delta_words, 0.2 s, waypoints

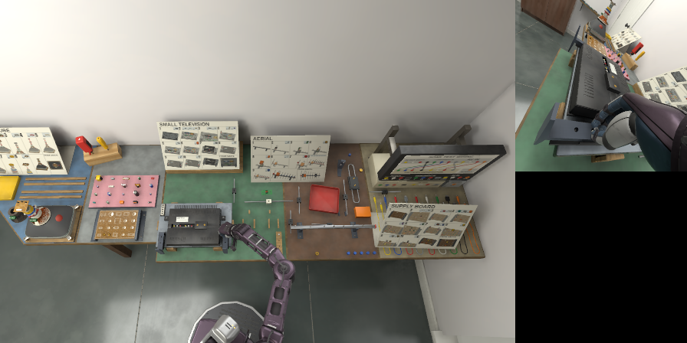R -141 1610 420, -2 100 -3, -87 0 49, 1, tips 13 32 104, 21 47 105, 5 43 105, -8 35 51, -18 33 47. Base. Camera 2472, 1 90 43, 100 -1 0

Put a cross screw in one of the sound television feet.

R right 0 tipright 1 open 3t500498500i500502500m500503500r500499501l500500500 B500500500
